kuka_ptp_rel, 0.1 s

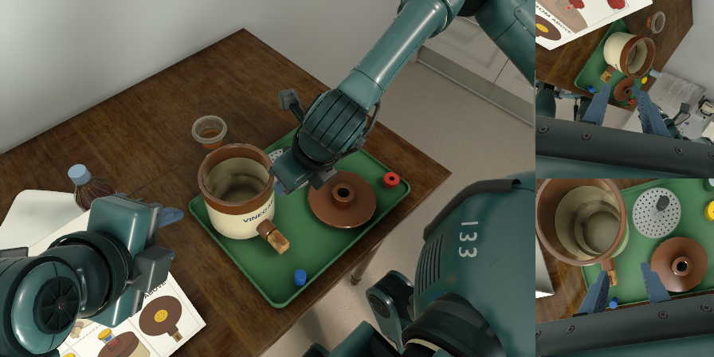R joints 111 7 -100 110 -91 80 -78, 380 44 172, 32 0 -95, 0 -100 0, 45. L joints 124 91 -94 125 121 -76 -110, 358 272 303, 34 -55 -76, 38 -66 65, 40. Torso joints 299. Base. Camera 123 305 707, 44 -36 -82, -65 -76 -2

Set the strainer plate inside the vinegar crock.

R: PTP_REL {A1 -1.20, A2 2.81, A3 0.10, A4 -3.02, A5 2.12, A6 0.51, A7 -6.02}
R: GRIP(49.0)
